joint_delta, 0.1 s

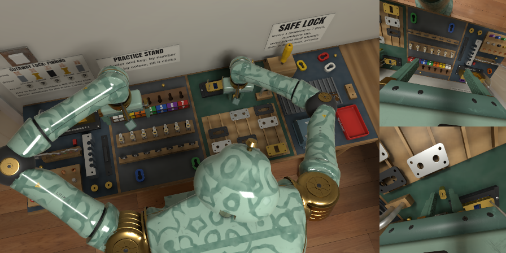R joints 79 33 -88 80 104 -96 86, 542 -200 21, 0 -2 -100, 15 99 -2, 31. L joints 136 46 -112 114 149 -103 95, 418 202 301, 0 -1 -100, 0 100 -1, 110. Torso joints 323. Base. Camera -12 98 1258, 35 -7 -93, -21 -98 0

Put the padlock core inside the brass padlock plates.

R501500500501501499501469 B500500500
